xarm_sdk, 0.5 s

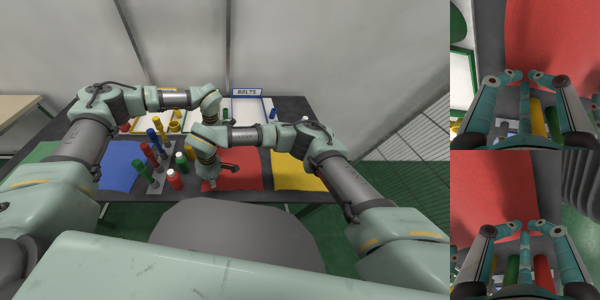R 357 101 855, 1 -2 -100, -81 58 -2, 12, tips 0 -15 146, 12 7 146, -12 7 146. L 527 126 857, -1 -1 -100, -61 -79 2, 12, tips 0 15 147, 12 -7 147, -12 -7 147. Base. Head 8 52. Camera 101 12 1384, 61 9 -79, 14 -99 0
right.set_servo_cartesian([357.0, 101.0, 855.0, -178.8, -0.3, -125.6])
right.set_gripper_position(71)
right.move_thumb(0.0, -14.8, 146.5)
right.move_index(11.5, 6.9, 146.5)
right.move_middle(-11.7, 6.9, 146.4)
left.set_servo_cartesian([527.0, 125.6, 857.0, 179.1, -0.1, -37.9])
left.set_gripper_position(69)
left.move_thumb(0.0, 14.7, 146.7)
left.move_index(11.5, -6.6, 146.5)
left.move_middle(-11.6, -6.6, 146.6)
base.move(0.0, 0.0, 0.0)
head.move(8.1, 52.0)

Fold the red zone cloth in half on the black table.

right.set_servo_cartesian([359.2, 103.8, 855.4, -177.9, -0.5, -142.3])
right.set_gripper_position(219)
right.move_thumb(0.0, -25.5, 146.5)
right.move_index(22.1, 12.6, 146.4)
right.move_middle(-22.0, 12.6, 146.3)
left.set_servo_cartesian([524.2, 126.9, 856.2, 178.1, -0.7, -21.2])
left.set_gripper_position(213)
left.move_thumb(0.0, 25.3, 146.8)
left.move_index(21.3, -12.4, 146.5)
left.move_middle(-21.7, -12.3, 146.5)
base.move(0.1, -0.1, 0.0)
